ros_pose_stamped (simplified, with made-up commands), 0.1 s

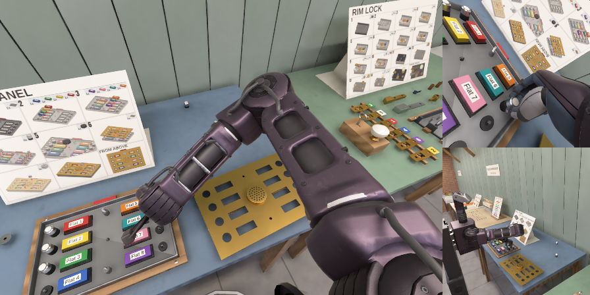R 408 51 42, 1 -1 -100, 94 34 0, 14, tips 12 25 104, 20 51 105, 5 52 105, -9 36 47, -18 35 43. Base. Camera 124 -30 564, 61 -24 -76, -36 -93 0
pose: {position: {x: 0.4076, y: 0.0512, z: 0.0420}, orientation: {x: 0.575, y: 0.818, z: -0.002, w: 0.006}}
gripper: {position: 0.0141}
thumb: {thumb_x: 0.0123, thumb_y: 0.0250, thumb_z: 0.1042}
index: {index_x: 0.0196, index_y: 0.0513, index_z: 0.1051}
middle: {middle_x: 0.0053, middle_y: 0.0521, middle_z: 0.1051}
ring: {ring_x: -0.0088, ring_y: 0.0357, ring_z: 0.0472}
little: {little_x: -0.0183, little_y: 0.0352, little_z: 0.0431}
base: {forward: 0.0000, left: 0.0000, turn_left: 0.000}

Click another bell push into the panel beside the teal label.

pose: {position: {x: 0.4075, y: 0.0508, z: 0.0327}, orientation: {x: 0.575, y: 0.818, z: -0.002, w: 0.006}}
gripper: {position: 0.0000}
thumb: {thumb_x: 0.0123, thumb_y: 0.0280, thumb_z: 0.1032}
index: {index_x: 0.0196, index_y: 0.0493, index_z: 0.1041}
middle: {middle_x: 0.0053, middle_y: 0.0501, middle_z: 0.1041}
ring: {ring_x: -0.0090, ring_y: 0.0360, ring_z: 0.0471}
little: {little_x: -0.0180, little_y: 0.0352, little_z: 0.0431}
base: {forward: 0.0000, left: -0.0001, turn_left: 0.000}
